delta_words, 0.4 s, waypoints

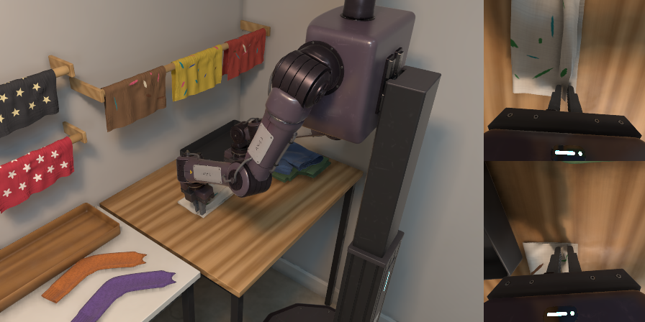R 9 1005 1406, -6 100 -6, 79 0 -62, 12. L -117 1005 1232, 9 99 11, 79 0 -62, 12. Base. Camera 1822, 1 54 84, 100 -3 0

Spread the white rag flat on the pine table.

R right 1 tipright 1 close 6 L near 1 tipaway 0 close 6 B499499500
